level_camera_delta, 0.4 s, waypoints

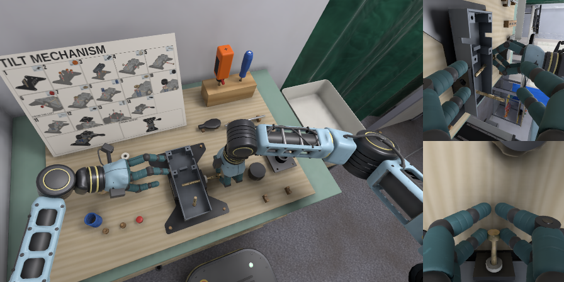R 114 653 246, 0 100 0, 34 0 -94, 3, tips 19 -10 129, 19 9 129, -19 15 131, -19 -15 130. L -82 577 213, 85 42 31, 40 -91 14, 59, tips 19 38 131, 19 -38 131, -19 -38 131, -19 38 131. Base. Camera 692, 9 87 48, 99 -11 0

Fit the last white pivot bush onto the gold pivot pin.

R500500500500500500497t500510495i500485492m500479490r500521490 L500500500500500500501t500500500i500500500m500500500r500500500 B500500500
